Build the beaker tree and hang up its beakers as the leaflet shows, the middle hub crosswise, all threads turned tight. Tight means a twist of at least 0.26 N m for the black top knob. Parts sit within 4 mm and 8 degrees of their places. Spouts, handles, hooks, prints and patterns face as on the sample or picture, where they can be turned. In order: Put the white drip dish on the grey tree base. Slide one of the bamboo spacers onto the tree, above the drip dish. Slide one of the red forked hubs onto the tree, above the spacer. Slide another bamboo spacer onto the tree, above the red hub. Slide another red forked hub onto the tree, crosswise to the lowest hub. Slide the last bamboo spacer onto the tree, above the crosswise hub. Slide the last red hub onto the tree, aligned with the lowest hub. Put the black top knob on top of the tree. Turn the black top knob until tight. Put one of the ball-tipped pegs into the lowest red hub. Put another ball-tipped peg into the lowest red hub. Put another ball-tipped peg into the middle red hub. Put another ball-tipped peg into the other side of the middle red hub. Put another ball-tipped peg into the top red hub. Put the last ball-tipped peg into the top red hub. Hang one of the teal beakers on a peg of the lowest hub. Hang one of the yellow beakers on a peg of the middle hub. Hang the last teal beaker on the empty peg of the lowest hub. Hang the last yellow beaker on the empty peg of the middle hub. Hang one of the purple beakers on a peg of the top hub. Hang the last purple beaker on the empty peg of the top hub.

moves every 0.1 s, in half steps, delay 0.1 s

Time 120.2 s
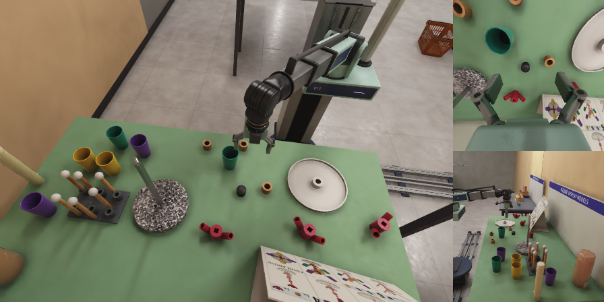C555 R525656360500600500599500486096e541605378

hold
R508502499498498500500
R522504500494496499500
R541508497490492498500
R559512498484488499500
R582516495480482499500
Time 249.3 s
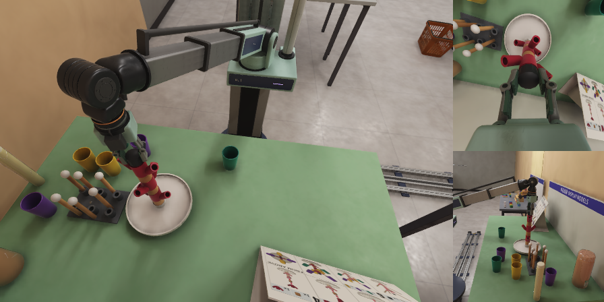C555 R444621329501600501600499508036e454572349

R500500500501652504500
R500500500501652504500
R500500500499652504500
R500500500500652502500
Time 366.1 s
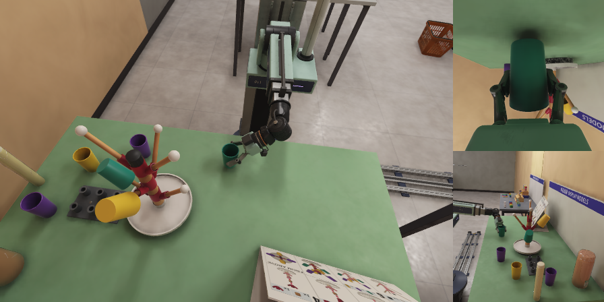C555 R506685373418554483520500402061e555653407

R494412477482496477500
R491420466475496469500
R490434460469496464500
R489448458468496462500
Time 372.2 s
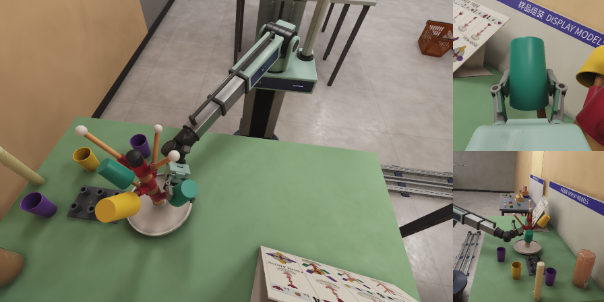C555 R469660318527471408415449491061e469671389

hold
R502500500500500502517
hold
hold
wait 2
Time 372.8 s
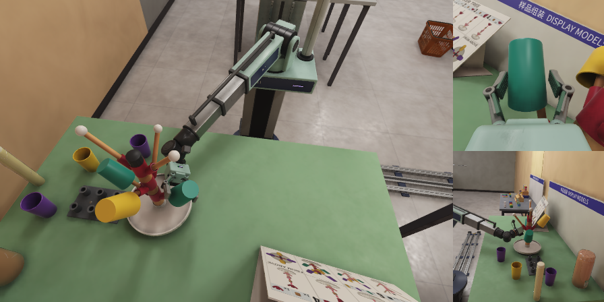C555 R470660318528471408415448491078e469671389

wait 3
R496504512
R492508525
R487512542
R484516558
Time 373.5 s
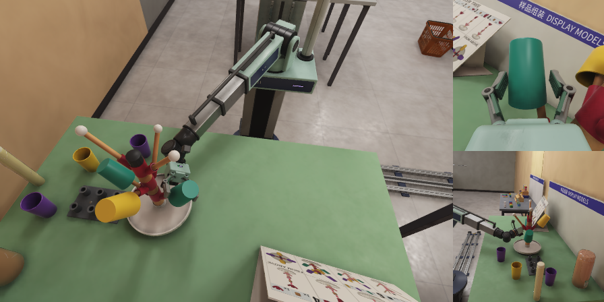C555 R469660320528471408415448491078e469672391

R483524578502500498500
R480528596505502497500
R473528611508508491500
R462520619510516488500
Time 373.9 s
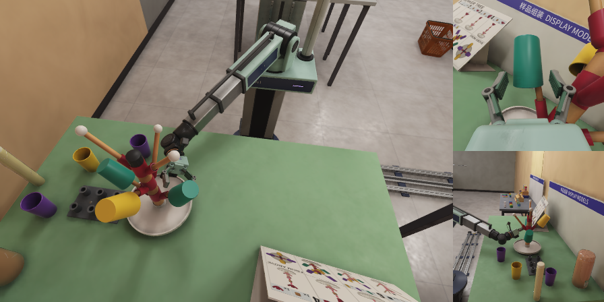C555 R466663331527472408415449490078e467674401

R442508618513520482500
R423496611516524478500
R404488600516526476500
R393482592516528476504
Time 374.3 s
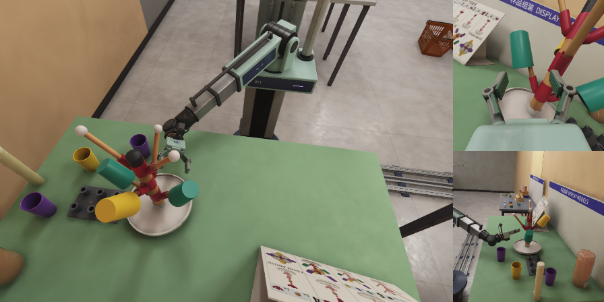C555 R458666349516476404410457496078e467673420

R388480585516528476500
R383482582514528476508
R381484580514528476500
R378488577514528476504
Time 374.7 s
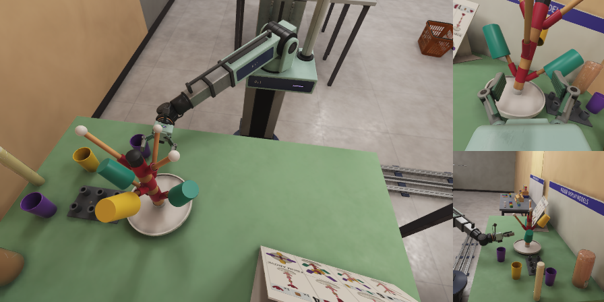C555 R440663363499484401405469506086e461667434

R376496573512528476500
R375502570512526476503
R373512566510526477500
R374520564510526477500
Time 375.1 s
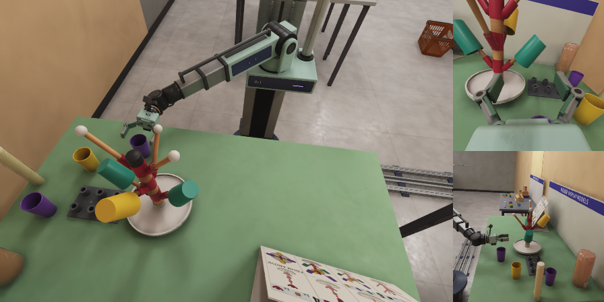C555 R421662375483493402404481518093e452662443

R372528560510526479500
R373534558510526479500
R374544552508526479500
R377556542507526481500
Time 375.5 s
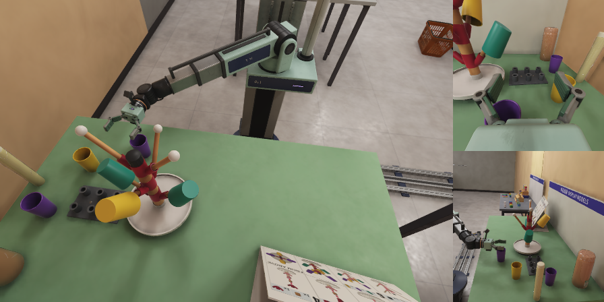C555 R400665384469501405405491531093e440661449

R385570523507524483500
R396580505506522487500
R414576482506516491500
R431562464503512494500
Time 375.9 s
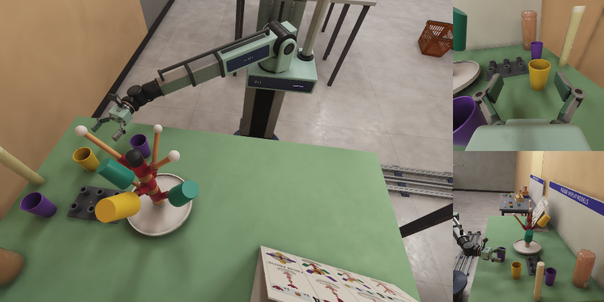C555 R381675389457508410410499543093e428667450

R454544460
R469528464
R484514477
hold
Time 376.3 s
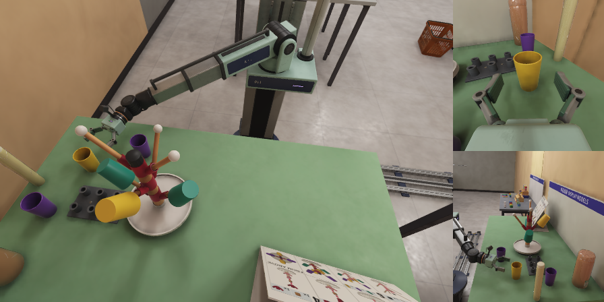C555 R372684384453510412412500547093e421673444

hold
R500500498
hold
hold
R496504489
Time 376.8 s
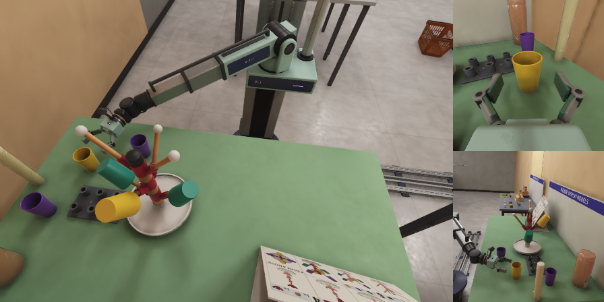C555 R371685382453510412412500547093e420674442

R490510476
R481516458
R474520447502500500500
R472522447
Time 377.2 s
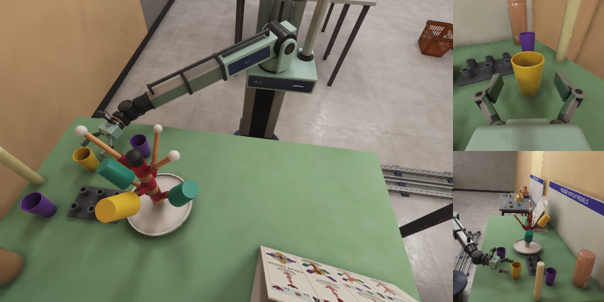C555 R369686378453510412412500547093e419675439

R476520451
R482516463
R485512471
hold
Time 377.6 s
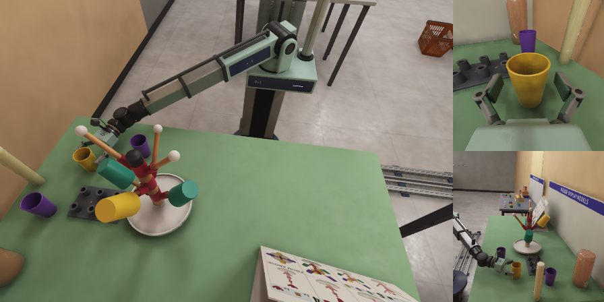C555 R366689370453511412412500547093e415677432

hold
hold
R500500500500500500465
hold
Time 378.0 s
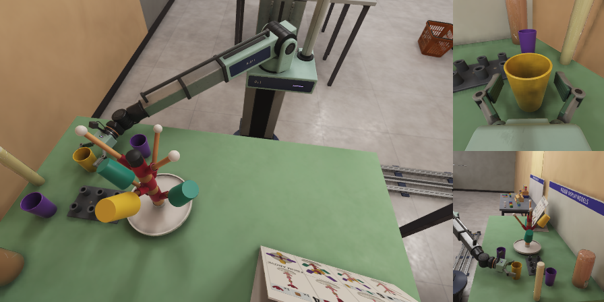C555 R365690369453511412412500547093e413678430

hold
hold
hold
hold
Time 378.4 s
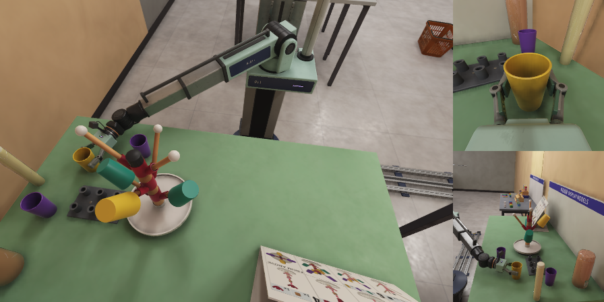C555 R365690369453511412412500547061e413678430

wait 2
R500486500
R500468500
R502444500
R506426499501502504500
R516412501505504517500
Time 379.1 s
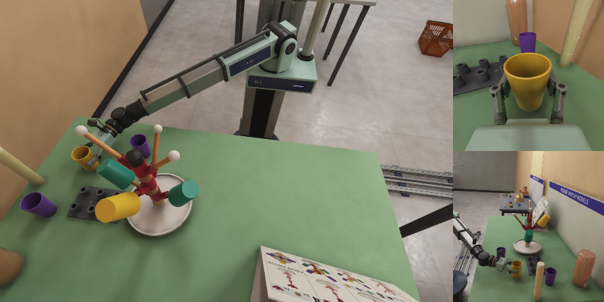C555 R365686369453511412412500547061e413675430

R530406501509506530500
R542412503511508540500
R548426502513508545500
R550438502514510547500
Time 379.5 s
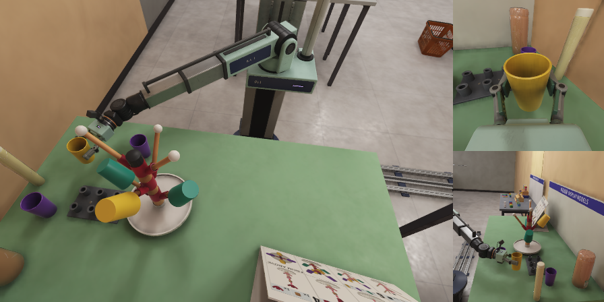C555 R369672369449508414414487549061e419664430

R550448502514510547500
R550454502514510549500
R550458502514510549500
R550460504514510549500
